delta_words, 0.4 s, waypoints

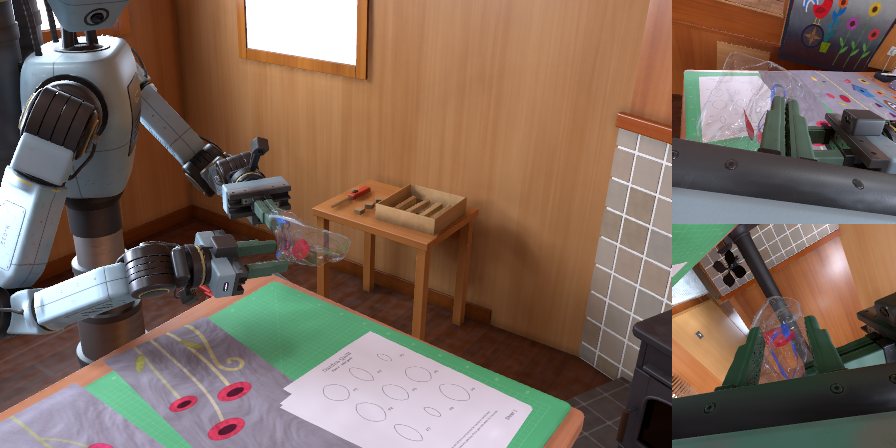R -99 531 1032, 86 12 49, -45 -25 85, 41. L -97 474 1046, 40 7 -91, -91 0 -40, 2. Camera 661, 0 42 91, 100 -1 0

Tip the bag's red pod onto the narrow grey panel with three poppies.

R right 9 away 5 tipaway 0 close 31 L right 0 tipaway 0 open 1
